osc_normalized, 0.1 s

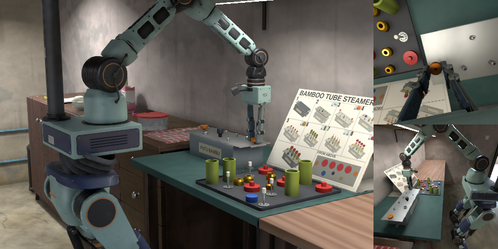R 589 -37 899, 0 0 -100, -3 100 0, 30. Base. Camera -650 -1540 1283, 53 83 -17, 84 -54 -1

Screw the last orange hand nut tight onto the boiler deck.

[0.000, 0.000, 0.000, -0.001, 0.001, 0.138, 0.65, 0.000, 0.000, 0.000]
